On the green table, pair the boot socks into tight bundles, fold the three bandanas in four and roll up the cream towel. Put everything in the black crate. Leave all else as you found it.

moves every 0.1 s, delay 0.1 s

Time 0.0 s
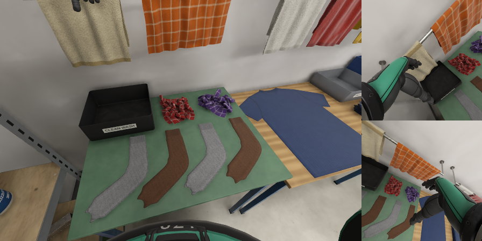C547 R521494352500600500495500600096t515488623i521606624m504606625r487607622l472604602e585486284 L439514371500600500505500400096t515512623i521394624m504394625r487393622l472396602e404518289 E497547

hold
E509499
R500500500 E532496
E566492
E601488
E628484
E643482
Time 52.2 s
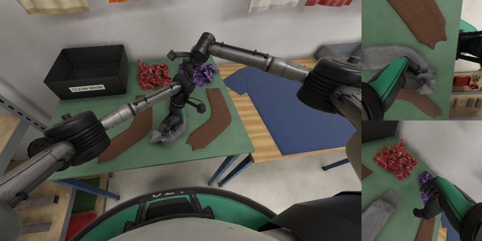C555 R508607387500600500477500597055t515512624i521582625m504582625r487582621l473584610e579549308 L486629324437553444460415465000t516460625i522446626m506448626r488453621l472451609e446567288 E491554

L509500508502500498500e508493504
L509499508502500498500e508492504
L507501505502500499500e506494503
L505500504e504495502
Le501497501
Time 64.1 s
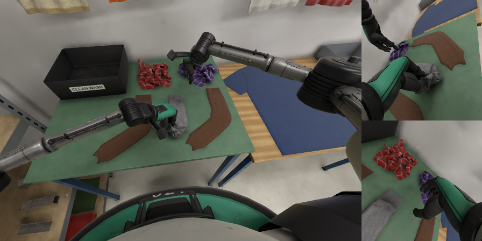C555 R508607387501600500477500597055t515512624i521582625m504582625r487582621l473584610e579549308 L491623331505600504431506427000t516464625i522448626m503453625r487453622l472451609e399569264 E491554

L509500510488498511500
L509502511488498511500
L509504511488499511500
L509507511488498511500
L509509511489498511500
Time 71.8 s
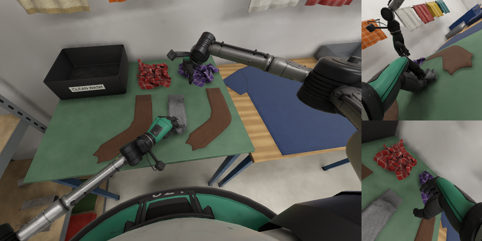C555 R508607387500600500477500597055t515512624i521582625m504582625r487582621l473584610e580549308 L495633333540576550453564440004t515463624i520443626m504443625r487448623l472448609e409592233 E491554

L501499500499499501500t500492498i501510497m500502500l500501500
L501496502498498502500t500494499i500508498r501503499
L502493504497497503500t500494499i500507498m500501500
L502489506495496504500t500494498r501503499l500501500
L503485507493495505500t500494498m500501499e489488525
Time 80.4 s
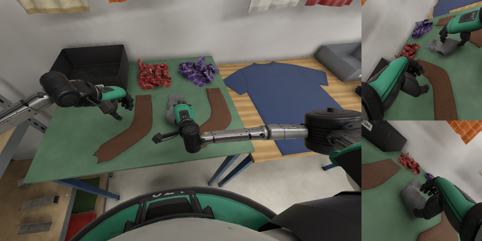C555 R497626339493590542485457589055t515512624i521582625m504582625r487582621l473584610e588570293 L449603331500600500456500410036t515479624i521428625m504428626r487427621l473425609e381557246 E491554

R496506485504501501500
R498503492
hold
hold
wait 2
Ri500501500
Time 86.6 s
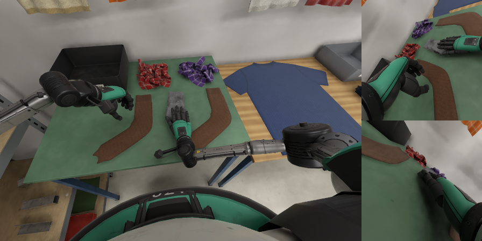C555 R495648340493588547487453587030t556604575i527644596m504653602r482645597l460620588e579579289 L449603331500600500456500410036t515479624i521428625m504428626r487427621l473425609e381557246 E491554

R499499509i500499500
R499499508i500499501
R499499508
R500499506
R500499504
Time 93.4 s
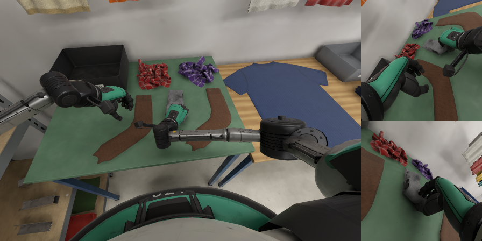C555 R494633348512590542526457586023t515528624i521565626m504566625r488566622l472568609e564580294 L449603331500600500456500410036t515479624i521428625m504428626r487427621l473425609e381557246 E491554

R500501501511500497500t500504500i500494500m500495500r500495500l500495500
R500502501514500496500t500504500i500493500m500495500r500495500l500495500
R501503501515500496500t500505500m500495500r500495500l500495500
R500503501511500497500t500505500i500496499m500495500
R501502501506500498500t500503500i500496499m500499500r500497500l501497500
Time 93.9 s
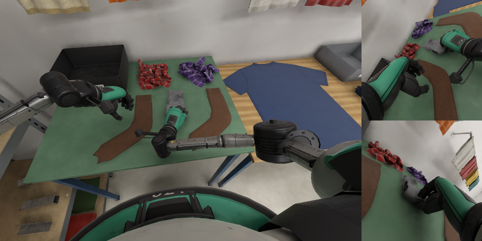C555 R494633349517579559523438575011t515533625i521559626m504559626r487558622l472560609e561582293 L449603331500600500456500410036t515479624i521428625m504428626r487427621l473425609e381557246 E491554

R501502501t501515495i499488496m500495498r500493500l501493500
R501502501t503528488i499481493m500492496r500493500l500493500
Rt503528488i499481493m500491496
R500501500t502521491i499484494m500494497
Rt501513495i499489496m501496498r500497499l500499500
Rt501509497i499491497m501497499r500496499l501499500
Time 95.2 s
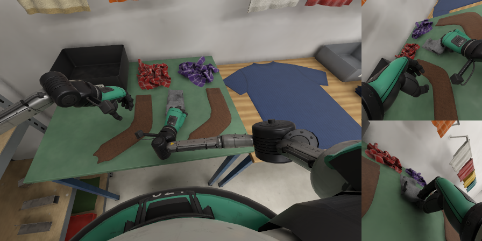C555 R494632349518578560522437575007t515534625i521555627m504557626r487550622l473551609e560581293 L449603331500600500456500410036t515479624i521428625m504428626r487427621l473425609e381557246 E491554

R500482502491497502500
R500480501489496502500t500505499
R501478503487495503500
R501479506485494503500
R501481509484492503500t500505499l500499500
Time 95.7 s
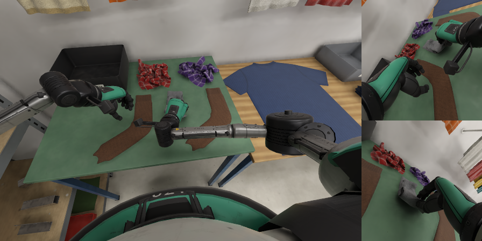C555 R494623350510588545519453586007t515533625i521554626m504556626r487549622l473550609e567577296 L449603331500600500456500410036t515479624i521428625m504428626r487427621l473425609e381557246 E491554

R501483511484491503500e517483509
R501486512484491502500e515483509
R501490513485491502500e511485507 Le499496501
R500494514485491501500e507487506
R500498516484491501500
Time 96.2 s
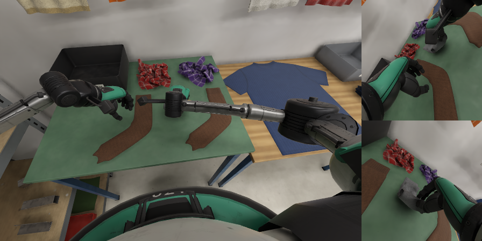C555 R494617355502598521506479598007t515533625i521554626m504556626r487549622l473550609e575569300 L449603331500600500456500410036t515479624i521428625m504428626r487427621l473425609e381556246 E491554

R500499518484491500500
R500500519485491500500
R498500519485491500500
R498501520485491499500r500499500
R498502521485491499500
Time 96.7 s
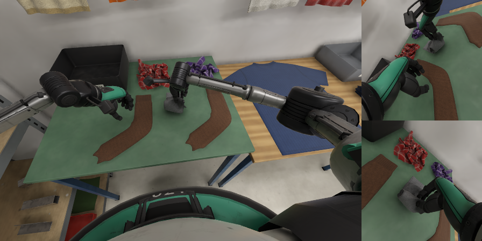C555 R494618363501600493490507599006t515534625i521554626m504556626r487549622l473549609e574564303 L449603331500600500456500410036t515479624i521428625m504428626r487427621l473425609e380556247 E491554

R499504521486491498500
R499507520487491498500
R498509519488492497500
R498512518489493497500
R498514516491493498500
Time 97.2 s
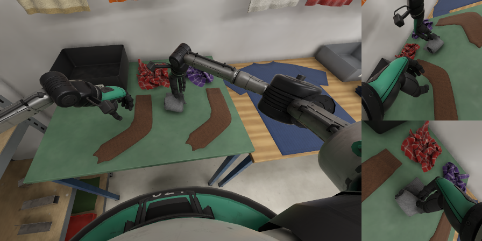C555 R493621372508595470476531592006t515534625i521553626m504556625r487548622l473549609e562560308 L449603331500600500456500410036t515479624i521428625m504428626r487427621l473425609e380556247 E491554

R499515514493494498500
R500514511495495498500
R500511507497496498500
R500509505498498499500
R500506503499499499500
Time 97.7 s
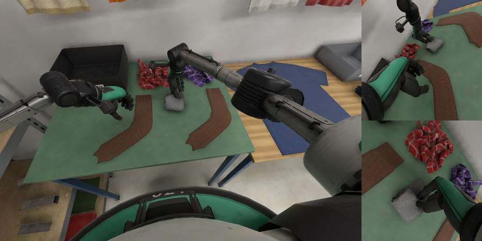C555 R492628377515591461469542585006t515534625i521553626m504556625r487548622l473549609e544556309 L449603331500600500456500410036t515479624i521428625m504428626r487427621l473425609e381556247 E491554

hold
hold
R501500500
hold
hold
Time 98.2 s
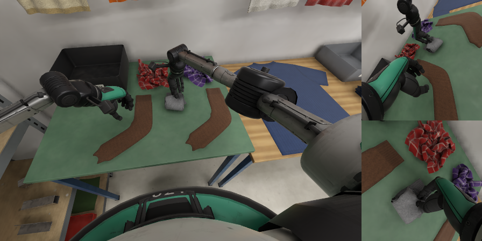C555 R492629378515590460468543585006t515534625i521553626m504556625r487548622l473549609e540555309 L449603331500600500456500410036t515479624i521428625m504428626r487427621l473425609e381556247 E491554

hold
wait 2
R500499500502500501500t500501500i500501500m500502501r500503501l498503501
R500498500503500502500t499485502i501518503m499518503r499516504l495514503
R501498499503499502500t499466501i500537502m499536502r497543503l497542499
R501498499503500502500t500461498i499540499m500537499r498545500l500541497
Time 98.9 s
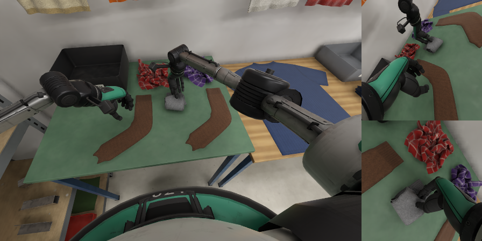C555 R492628378514592463468540586023t515527627i522564628m504566628r486558625l469559612e543556309 L449603331500600500456500410036t515479624i521428625m504428626r487427621l473425609e381556247 E491554

R500498499503500502500i499529497r501531497l503530494
R500497499504500501500i500515496m501514497r503512497l502512495
R500497498504500501500t500495499i500507498m500507499r503508497l502508496
R500498498503500501500r501506498l502506497
R501498499503500502500i500501500
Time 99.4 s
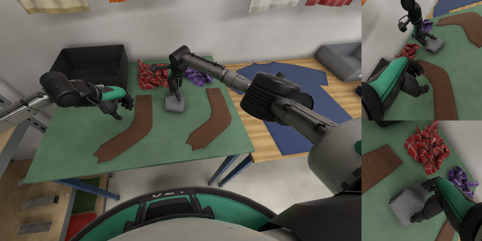C555 R492627378512594469467533588094t515492624i521601625m504601626r488600622l471597606e550559309 L449603331500600500456500410036t515479624i521428625m504428626r487427621l473425609e381556247 E491554

R500497500504500502500
R501495500505501502500e515499501
R500491499507502502500
R500487499509503503500
R499485497511504504500
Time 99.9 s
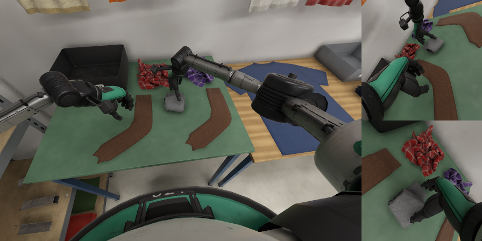C555 R492625378508597478467524592095t515491624i521602625m504602626r487602621l472601604e558559309 L449603331500600500456500410036t515479624i521428625m504428626r487427621l473425609e381556246 E491554

R499484494511506504500
R499485492511507503500
R498488491511507503500
R498491490510507502500
R498494489507507502500
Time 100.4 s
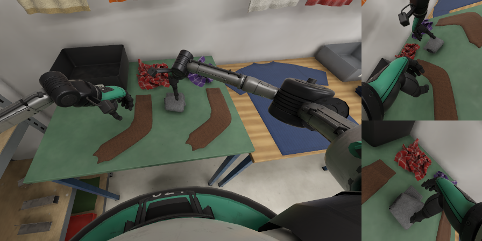C555 R491618376501600497477503597095t515491624i521602625m504602626r487602621l472601604e568561307 L449603331500600500456500410036t515479624i521428625m504428626r487427621l473425609e380556247 E491554

R499496491505507501500
hold
R500500498501502500500
hold
hold
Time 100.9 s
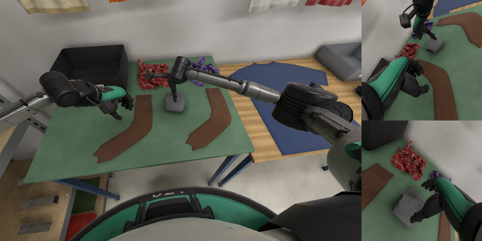C555 R491616373499600504485496599095t515491624i521602625m504602626r487602621l472601604e571562305 L449603331500600500456500410036t515479624i521428625m504428626r487427621l473425609e381556247 E491554

hold
R500502499t500496499i500504499m500505500r500504500l500503498
R499505498499501500500
R499509496499502500500
R499512496499503500500r500501500
R499514496499503499500
R499514496
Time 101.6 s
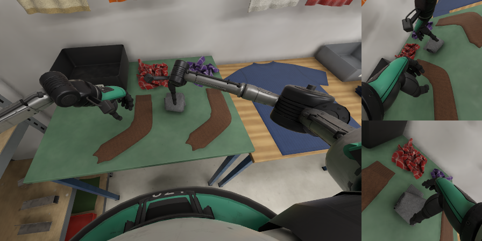C555 R491620372499600502487498599096t515488623i521606624m504607626r487606621l473601604e570564304 L449603331500600500456500410036t515479624i521428625m504428626r487427621l473425609e381556247 E491554

R499515496500501500500
R499516497500501500500
R500516499500501500500
R500516499
R500514498e499502499
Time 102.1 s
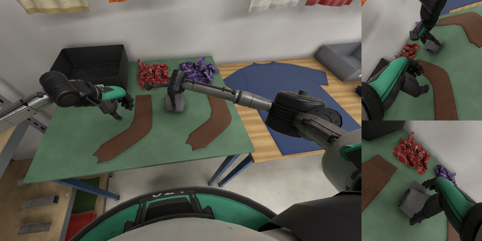C555 R490627370500600502490498599096t515488623i521606624m504607626r487607621l473601604e567567303 L449603331500600500456500410036t515479624i521428625m504428626r487427621l473425609e380556247 E491554

R500512499
R501508500
R500507500
hold
hold
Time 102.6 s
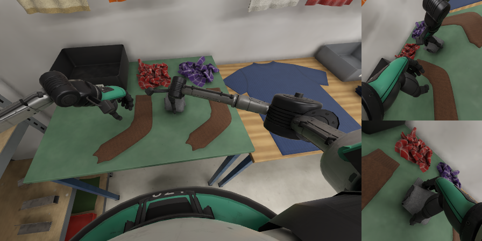C555 R490633370500600502490498599096t515488623i521606624m504607626r487607621l473601604e567568303 L449603331500600500456500410036t515479624i521428625m504428626r487427621l473425609e381556247 E491554

hold
hold
hold
R501499499
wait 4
R500501500
hold
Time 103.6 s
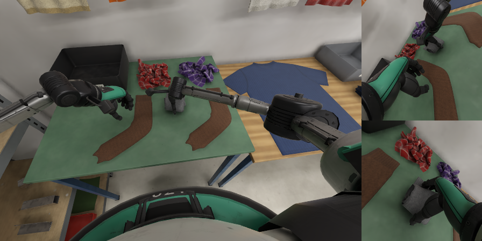C555 R491633370500600502490498599096t515488623i521606624m504607626r487607621l473601604e567568302 L449603331500600500456500410036t515479624i521428625m504428626r487427621l473425609e381556247 E491554

R500502500
hold
R500502500
hold
hold
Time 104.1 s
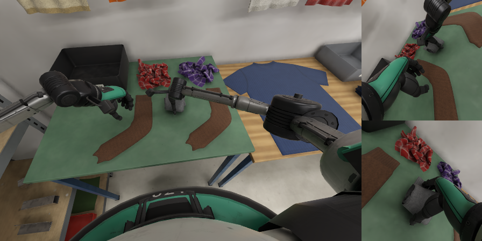C555 R491634370500600502490498599096t515488623i521606624m504607626r487607621l473601604e567569302 L449603331500600500456500410036t515479624i521428625m504428626r487427621l473425609e381556247 E491554

hold
Rt500503501i500498501m500497500r500497500l499497502
Rt500508501i500492501m500491499r500491500l500492504
Rt500511501i500489501m500488500r500488500l500489505
Rt500512500i500487500m500488500r500488500l500490504
Rt500512500i500489500m500488500r500487500l500489502
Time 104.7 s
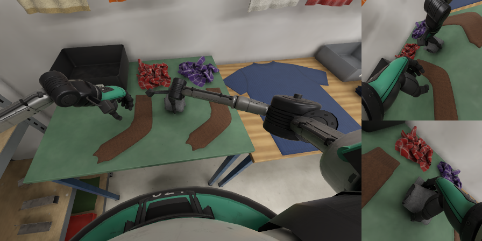C555 R491634370500600502490498599084t515497624i521596626m504596625r487596621l472592608e566569302 L449603331500600500456500410036t515479624i521428625m504428626r487427621l473425609e381556247 E491554

R500501500t500513500i500488500m500488500r500487500l500488500
Rt500514500i500488500m500488500r500488500l500490499
R500502500t500512500i500488500m500488500r500488500l500497499
Rt500511500i500490500m500489500r500495500l500496500
R500502500t501514498i500492499m500496499r500495500l500498500
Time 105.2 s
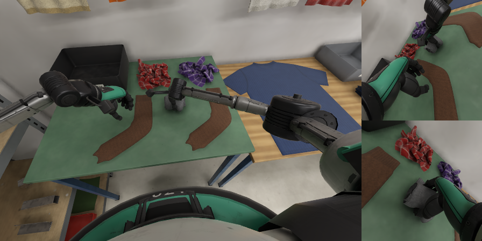C555 R491635370500600502490498599047t515515624i521577626m504578625r487577622l472578609e566569302 L449603331500600500456500410036t515479624i521428625m504428626r487427621l473425609e381556247 E491554

Rt503530492i500484497m500492498r500495500l500495500
Rt504541484i499477493m500488496r500492500l500495500
R501501499t503531487i499481494m500488497r500493500l500494500
Rt501514495i500488497m500492499r500492500l500493500
Rt501505500i500491499m500496501r500493500l500494500
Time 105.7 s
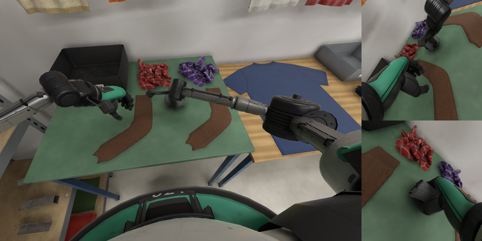C555 R491635370500600502490498599009t516542618i520564623m504567623r487569622l472571609e566569302 L449603331500600500456500410036t515479624i521428625m504428626r487427621l473425609e381556247 E491554

R500501500t500499502i500494500m500497501r500494500l500494500
Rt499493503i500497500m500498501r500494500l500495500
Rt499490503i500500501m500500501r500495500l500496500
Rm500500501
Rl501498500
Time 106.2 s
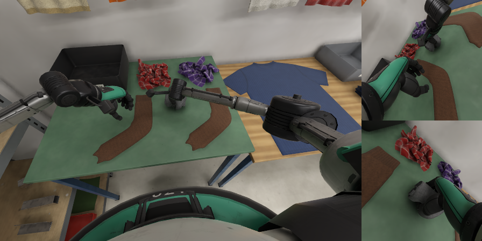C555 R491635370500600502490498599019t516530624i521563625m504565625r487561622l472562609e566569302 L449603331500600500456500410036t515479624i521428625m504428626r487427621l473425609e381556247 E491554

R500501500r500498499
hold
hold
hold
hold
hold
hold
hold
R500501499
hold
hold
hold
R500501500
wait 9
R500495500 L497500498t500498500m500501500r500503500l500503500
R500487499 L493500496500501500500t501490498i500505499m500503499
R500477499 L489500493500502500500t500498500i500502500m500503500r500501500l500501500
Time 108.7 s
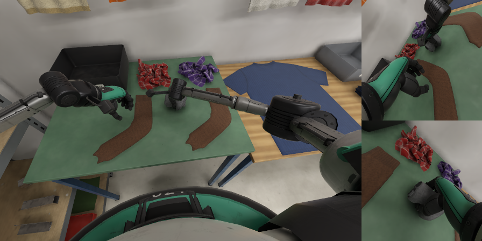C555 R491634370500600502490498599022t516528624i521564625m504565625r487559621l473561609e566569302 L449603331500600500456500410036t515478624i521428625m504428626r487428621l473426609e380556246 E491554

R500471499500499500500m500499500 L487499489500503499500t500493499i500504500m500503500r500501500l500501500
R498466498500498501500 L485500485500504500500t501483496i500509499m501505499
R495465495499497501500t499501500 L485501481500505500500t500502501i500500501m501500500
R490467493499496500500i500499500e501487507 L486502476499506500500i500497500m500498500
R484471491499495499500 L487503474499507500500
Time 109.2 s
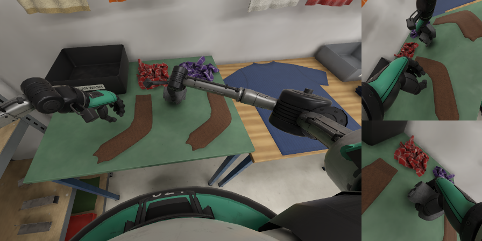C555 R490620369499600502488498599021t516527624i521564625m504564625r487559621l473561609e570565304 L442603325500600501451500413014t516464622i521436625m504433625r487431621l473428609e376549238 E491554

R480477490499494499500t500502500l500499500 L489505475500506500500
R480482491499493500500r500499500 L492505478500506500500
R484487493499495500500 L495504483
R488491495499496500500i500499500m500499500r500498500 L497502488499503500500
R494496497
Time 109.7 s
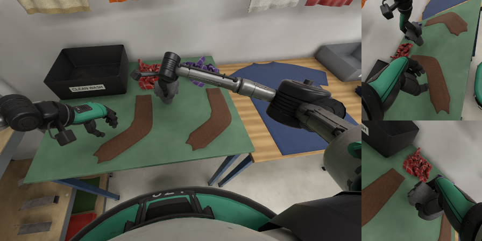C555 R481609364500600500478500598020t515528624i521563626m504564625r487559622l473560609e567561307 L437605313500600501442500418030t515475625i521430625m504430625r487431621l473428609e373540228 E491554

Rl500499500 L499500498500501500500
Rt500502500i500498500
hold
hold
R500499500m500499500r501498500l500499500
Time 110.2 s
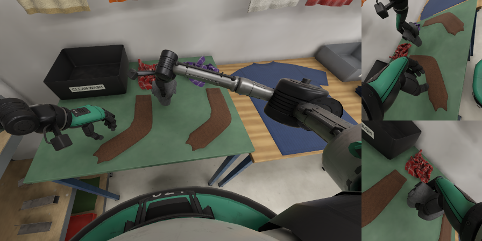C555 R480608363500600500476500597019t515529625i521562626m504563625r487558622l473559609e566561307 L437606312500600500441500419030t515475625i521430625m504430625r487431621l473428609e373538226 E491554

Rt500502500
hold
Ri500498500m500499500l500499500 B500500506
Rt500503500r500498500 B500500519
Rl500499500 B500500536
